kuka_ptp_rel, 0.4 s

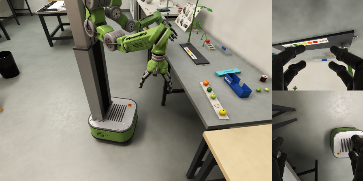R joints 33 -17 82 49 114 155 -96, 427 -420 974, 0 0 -100, -100 4 0, 126, tips 18 -74 147, 18 74 147, -18 74 147, -18 -74 147. L joints 46 -21 56 64 59 -83 -118, 524 457 899, 72 -4 -69, 5 100 0, 47, tips 18 31 146, 18 -32 147, -18 -31 147, -18 31 146. Torso joints 740. Base. Camera 455 -1052 1456, -15 76 -63, 98 19 -1

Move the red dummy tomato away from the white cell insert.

R: PTP_REL {A1 -0.02, A2 0.24, A3 -0.20, A4 -0.11, A5 0.04, A6 -0.06, A7 0.07}
L: PTP_REL {A1 -0.10, A2 0.07, A3 -0.03, A4 -0.06, A5 -0.11, A6 0.07, A7 0.05}
L: GRIP(46.7)
SET_base({forward -41.7, left 122.3, turn_left -5.99})
